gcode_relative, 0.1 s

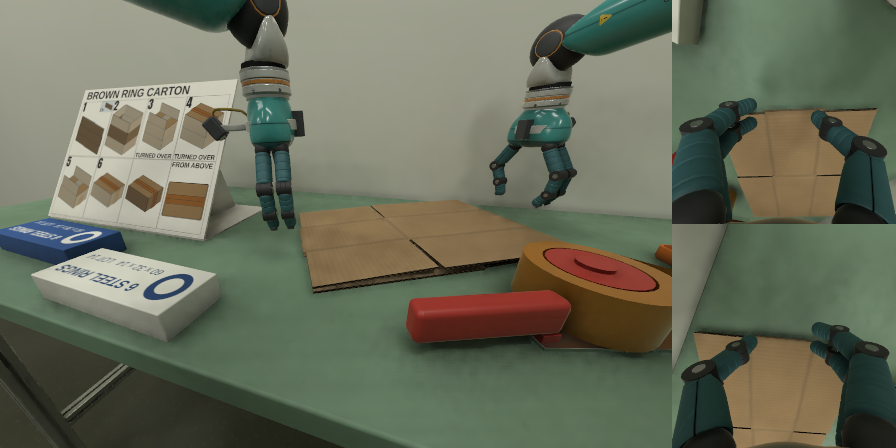R 576 -432 64, 2 -7 -100, -97 -23 0, 60, tips 0 -39 146, 12 38 147, -12 38 147. L 529 20 66, -1 -5 -100, 100 -3 0, 60, tips 0 39 146, 12 -38 147, -12 -39 146. Base. Head -8 22. Camera 197 -13 173, 92 -13 -37, -14 -99 0

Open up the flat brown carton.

T1 G91 G1 X-1.6 Y-1.9 Z-9.6 A1.4 B0.0 C-0.5 S59.4
T2 G91 G1 X2.7 Y0.5 Z-9.9 A0.0 B0.0 C-0.6 S60.4
